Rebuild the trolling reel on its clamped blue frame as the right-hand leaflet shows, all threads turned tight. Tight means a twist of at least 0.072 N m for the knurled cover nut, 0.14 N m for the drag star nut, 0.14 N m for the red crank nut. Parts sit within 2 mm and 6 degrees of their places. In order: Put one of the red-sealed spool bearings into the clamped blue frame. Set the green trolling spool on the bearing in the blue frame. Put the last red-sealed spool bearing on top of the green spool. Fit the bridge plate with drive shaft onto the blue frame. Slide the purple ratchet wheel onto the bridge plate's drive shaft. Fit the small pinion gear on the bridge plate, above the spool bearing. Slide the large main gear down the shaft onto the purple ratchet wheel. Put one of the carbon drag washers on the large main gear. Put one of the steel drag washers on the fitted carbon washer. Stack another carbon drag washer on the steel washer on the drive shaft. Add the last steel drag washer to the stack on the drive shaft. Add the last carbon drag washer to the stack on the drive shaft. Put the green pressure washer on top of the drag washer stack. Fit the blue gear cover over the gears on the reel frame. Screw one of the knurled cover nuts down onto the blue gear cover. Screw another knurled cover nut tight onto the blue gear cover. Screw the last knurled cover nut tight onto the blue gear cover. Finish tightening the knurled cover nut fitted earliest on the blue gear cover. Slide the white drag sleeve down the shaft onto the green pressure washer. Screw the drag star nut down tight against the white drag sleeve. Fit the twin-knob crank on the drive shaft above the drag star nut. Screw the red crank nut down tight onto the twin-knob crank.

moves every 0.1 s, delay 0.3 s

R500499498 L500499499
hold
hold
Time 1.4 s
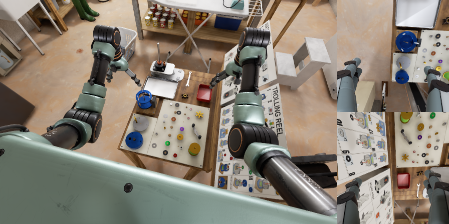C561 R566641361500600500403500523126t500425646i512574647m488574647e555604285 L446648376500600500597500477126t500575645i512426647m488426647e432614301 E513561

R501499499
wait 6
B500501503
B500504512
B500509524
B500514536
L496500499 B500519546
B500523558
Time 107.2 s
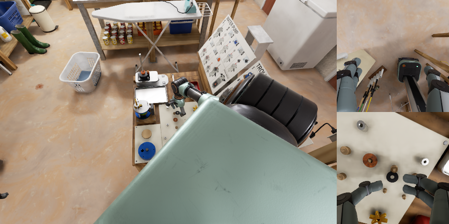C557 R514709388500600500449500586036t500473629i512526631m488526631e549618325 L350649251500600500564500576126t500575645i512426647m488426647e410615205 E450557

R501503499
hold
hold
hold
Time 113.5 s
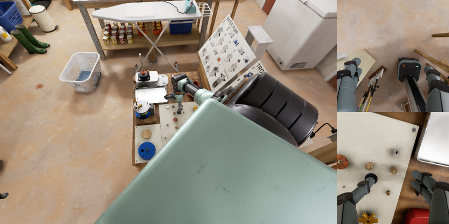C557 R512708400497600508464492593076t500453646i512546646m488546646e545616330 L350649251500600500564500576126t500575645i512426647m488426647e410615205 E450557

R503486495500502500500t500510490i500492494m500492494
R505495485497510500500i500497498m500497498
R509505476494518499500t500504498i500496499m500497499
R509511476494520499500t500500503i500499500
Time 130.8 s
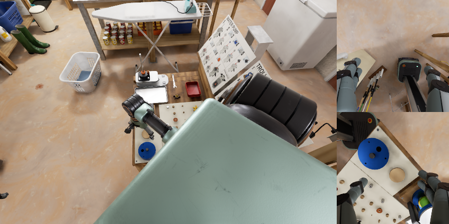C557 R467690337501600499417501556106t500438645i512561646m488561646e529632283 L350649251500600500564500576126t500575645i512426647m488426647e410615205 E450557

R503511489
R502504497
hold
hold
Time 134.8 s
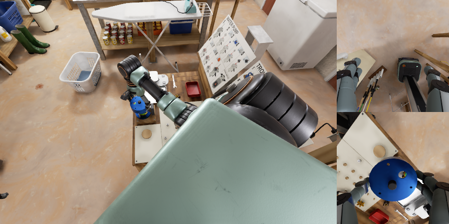C557 R462662376500600500417500556087t500447646i512552647m488551647e519619322 L350649250500600500564500576126t500575645i512426647m488426647e410615205 E450557

hold
R501499499
hold
hold
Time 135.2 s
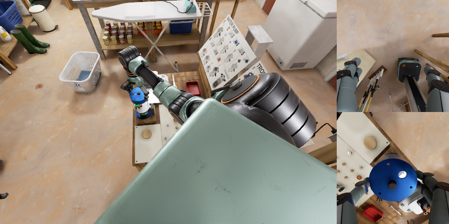C557 R460663385500600500417500556087t500447646i512552647m488551647e515615328 L350649250500600500564500576126t500575645i512426647m488426647e410615204 E450557

hold
R501508498
R502517497500499500500
R502524497
R501524499
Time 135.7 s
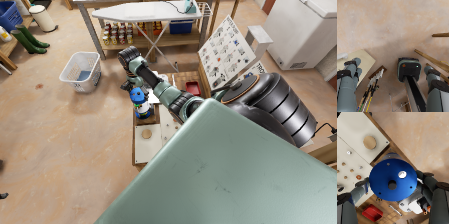C557 R460663385500600500417500556087t500447646i512552647m488551647e515615327 L350649250500600500564500576126t500575645i512426647m488426647e410615204 E450557

R501524499
R501521499
R501515499
R501510499
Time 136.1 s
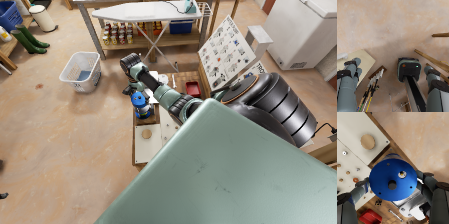C557 R461675384500600500417500555087t500447646i512552647m488551647e515616326 L350649250500600500564500576126t500575645i512426647m488426647e410615205 E450557

R500507499
R500507499
R501504499
hold
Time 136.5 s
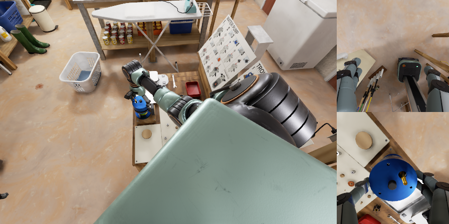C557 R461680384500600500417500555087t500447646i512552647m488551647e514617325 L350649250500600500564500576126t500575645i512426647m488426647e410615204 E450557

hold
hold
hold
R501499500
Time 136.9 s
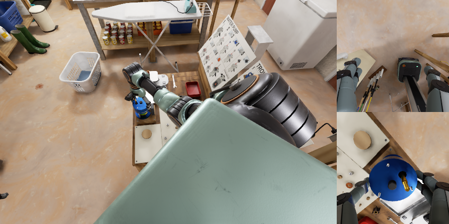C557 R461682384500600500417500555087t500447646i512552647m488551647e514617325 L350649250500600500564500576126t500575645i512426647m488426647e410615204 E450557

R501500500
R501501499
R501500499
hold
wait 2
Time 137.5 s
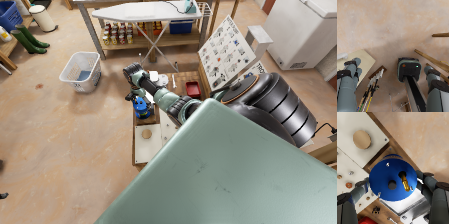C557 R461683385500600500417500555087t500447646i512552647m488551647e514616325 L350649250500600500564500576126t500575645i512426647m488426647e410615205 E450557

Rt500510500i500492500
Rt500506501i500496501m500496501
Rt500495503i500505502m500505502
Rt500485501i500516501m500516501
Rt500480499i500520499m500520499
Rt500484497
Ri500508498m500508498
Rt500498499
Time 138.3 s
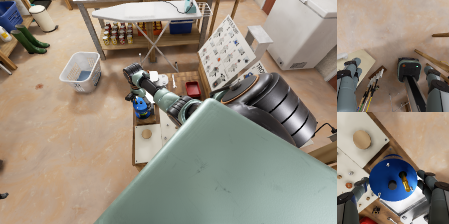C557 R461683385500600500417500555115t500434647i512566648m488566648e514616325 L350649250500600500564500576126t500575645i512426647m488426647e410615205 E450557

Rt500498500m500502500
R501497499t500504500i500496500m500496500
R501488499t500513500i500487500m500487500
R501477499t500512500
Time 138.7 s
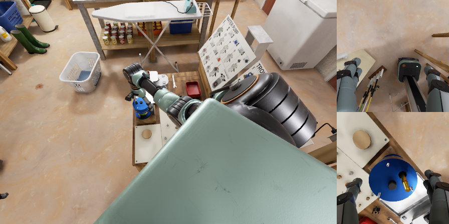C557 R461683385500600500417500555126t500426645i512574646m488574646e514617325 L350649250500600500564500576126t500575645i512426647m488426647e410615205 E450557

R501468499t500510500i500489500m500489500
R503463498t500506500i500489500m500489500
R511466495t500505500i500488500m500488500
R521472490t500505500i500488500m500489500
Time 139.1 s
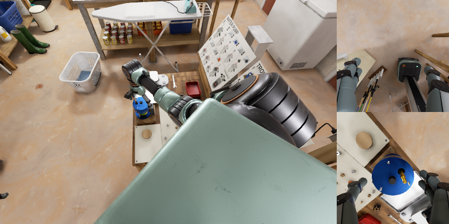C557 R461675384500600501417500555105t500438646i512560647m488560647e515617325 L350649250500600500564500576126t500575645i512426647m488426647e410615205 E450557

R535481484t500507500i500488500m500489500
R546490480t500508500i500488500m500488500
R550504477499499500500t500508500i500488500m500488500
R550516477t500509500i500488500m500488500
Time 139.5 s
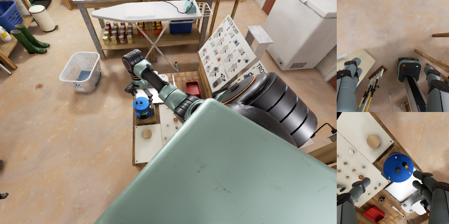C557 R469663381500600501417500555084t500445646i512546647m488547647e526619325 L350649250500600500564500576126t500575645i512426647m488426647e411615205 E450557

R546530479499499500500t500509500i500488500m500488500
R538539483t500509500i500488500m500488500
R529546486500499500500t500510500i500488500m500488500
R522550489t500512500i500494500m500494500
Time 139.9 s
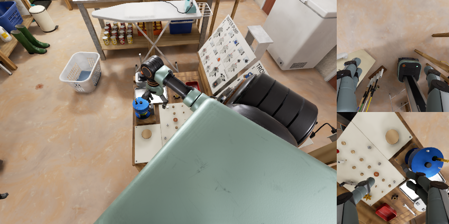C557 R488669372500600500416500554059t500456646i512532647m488532647e550620322 L350649251500600500564500576126t500575645i512426647m488426647e410615205 E450557

R515553492t500512500i500495500m500495500
R510550495t500513500i500498500
R506540497t500503499i500497499m500496499
R502527498t500505498i500495499m500495499
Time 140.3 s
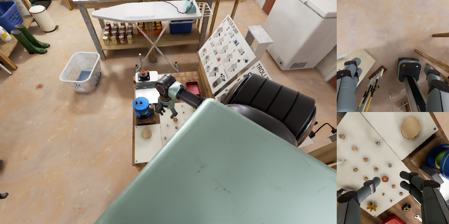C557 R498690368500600500416500554036t500469646i512522647m488522647e557622314 L350649251500600500564500576126t500575645i512426647m488426647e410615205 E450557

R500513499t500503499i500499500m500499500
Rt500507499i500498499m500498499
Rt500509498i500496498m500496498
Rt500501501i500502501m500502501
